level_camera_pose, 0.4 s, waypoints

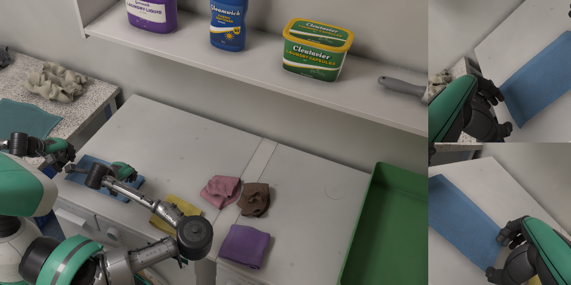R -308 1144 891, 1 100 4, 28 -4 96, 46, tips 15 16 124, 21 78 125, 4 77 125, -12 78 122, -28 80 109. L -505 1139 983, 2 100 4, -51 5 -86, 38, tips 15 -20 125, 21 -73 125, 4 -73 125, -13 -73 122, -27 -75 110. Base. Camera 2066, 0 72 69, 100 0 0
R423786473501600504528496596046t500500500i500500500m500500500r500500500l500500500 L374785496502600504449505414038t500500500i500500500m500500500r500500500l500500500 B500500500

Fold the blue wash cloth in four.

R418783479499600504477496597046i500501500m500501500 L368779502503600504438505422038t500501500
